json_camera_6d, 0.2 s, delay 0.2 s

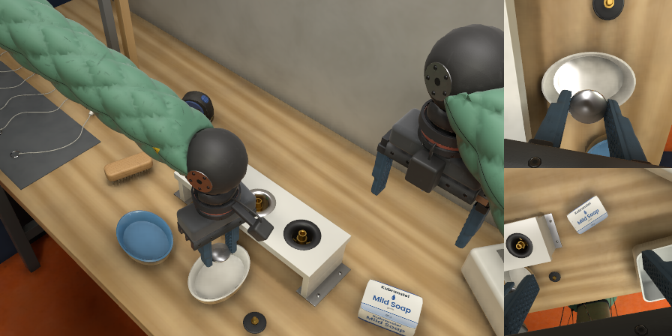R 209 51 668, -1 69 72, 73 50 -47, 110. L -53 134 865, -2 69 73, -81 42 -41, 36. Camera 802, 1 -69 -72
{"right": {"position": [0.209, 0.051, 0.668], "rotation": [0.685, -0.520, 0.510, 0.728, 0.503, -0.466], "gripper": 0.110}, "left": {"position": [-0.053, 0.134, 0.865], "rotation": [0.586, 0.597, -0.548, -0.810, 0.417, -0.413], "gripper": 0.036}}

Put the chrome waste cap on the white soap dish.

{"right": {"position": [0.208, 0.051, 0.667], "rotation": [0.686, -0.521, 0.508, 0.728, 0.503, -0.466], "gripper": 0.110}, "left": {"position": [-0.054, 0.138, 0.868], "rotation": [0.565, 0.606, -0.560, -0.825, 0.401, -0.399], "gripper": 0.030}}
